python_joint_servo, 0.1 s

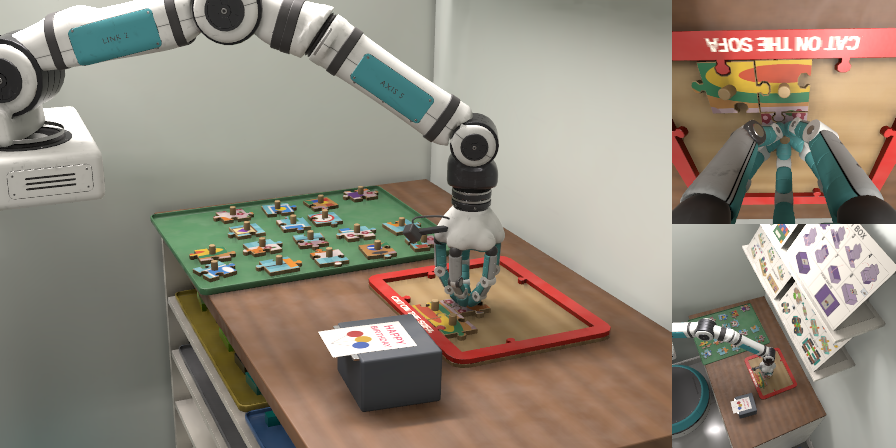R joints 28 67 57 0 56 -63, 680 -324 790, 0 0 -100, 81 58 0, 6, tips 0 -9 147, 10 -3 147, 7 10 147, -7 10 147, -10 -3 147. Torso joints 662. Base. Camera -17 -1566 1423, 34 88 -34, 93 -36 0
arm.servo_j([0.484, 1.161, 0.996, 0.004, 0.983, -1.104])
arm.gripper.move(0.006)
arm.move_thumb(0.000, -0.009, 0.147)
arm.move_index(0.010, -0.003, 0.147)
arm.move_middle(0.007, 0.010, 0.147)
arm.move_ring(-0.007, 0.010, 0.147)
arm.move_little(-0.010, -0.003, 0.147)
torso.move(0.662)
base.move(0.000, 0.000, 0.000)

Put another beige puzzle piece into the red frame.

arm.servo_j([0.483, 1.164, 0.992, 0.004, 0.984, -1.101])
arm.gripper.move(0.009)
arm.move_thumb(0.000, 0.010, 0.135)
arm.move_index(-0.013, 0.005, 0.129)
arm.move_middle(-0.009, -0.012, 0.129)
arm.move_ring(0.008, -0.011, 0.129)
arm.move_little(0.014, 0.005, 0.128)
